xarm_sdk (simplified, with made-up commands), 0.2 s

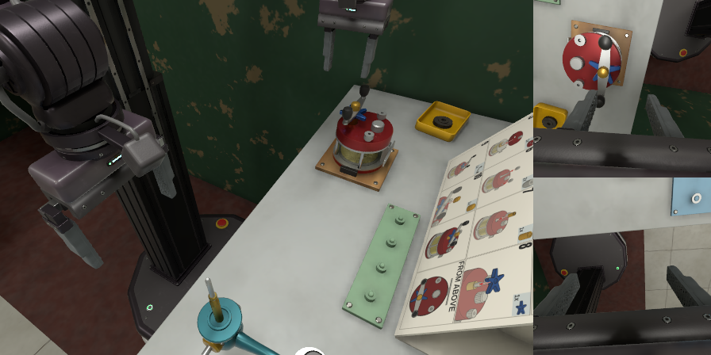R 209 -243 177, 0 0 -100, 0 -100 0, 110. L 304 207 201, 0 0 -100, -100 -8 0, 61. Base. Camera 485 -369 489, -39 60 -70, 86 51 -3
right.set_servo_cartesian([208.7, -243.0, 177.5, -179.9, 0.0, 0.0])
right.set_gripper_position(850)
left.set_servo_cartesian([303.8, 207.3, 201.1, -179.8, 0.1, -85.7])
left.set_gripper_position(470)
base.move(0.0, 0.0, 0.0)

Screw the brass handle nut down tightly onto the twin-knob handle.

right.set_servo_cartesian([208.2, -243.0, 177.4, -180.0, -0.1, 0.0])
left.set_servo_cartesian([285.7, 213.7, 210.4, -179.9, 0.1, -72.2])
left.set_gripper_position(543)
